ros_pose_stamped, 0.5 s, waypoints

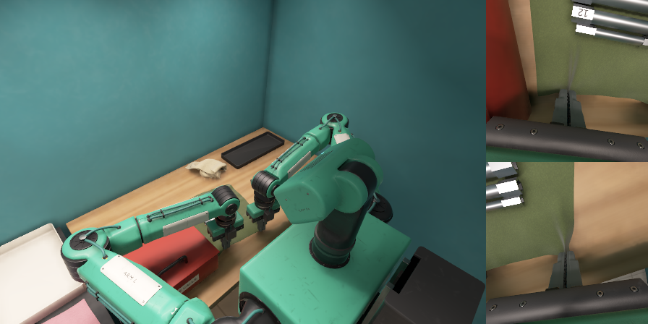R 362 -165 25, -1 0 -100, -23 -97 0, 2. L 392 -20 25, -1 0 -100, -22 -98 0, 2. Base. Camera -63 374 841, 56 -56 -61, -69 -72 3
right_pose: {position: {x: 0.3617, y: -0.1654, z: 0.0247}, orientation: {x: 0.993, y: -0.115, z: -0.007, w: 0.001}}
right_gripper: {position: 0.0018}
left_pose: {position: {x: 0.3922, y: -0.0197, z: 0.0248}, orientation: {x: 0.994, y: -0.111, z: -0.007, w: 0.001}}
left_gripper: {position: 0.0018}
base: {forward: 0.0000, left: 0.0000, turn_left: 0.000}

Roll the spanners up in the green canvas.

right_pose: {position: {x: 0.3927, y: -0.1728, z: 0.0590}, orientation: {x: 0.989, y: -0.115, z: -0.092, w: -0.011}}
right_gripper: {position: 0.0028}
left_pose: {position: {x: 0.4237, y: -0.0265, z: 0.0592}, orientation: {x: 0.990, y: -0.110, z: -0.091, w: -0.005}}
left_gripper: {position: 0.0028}
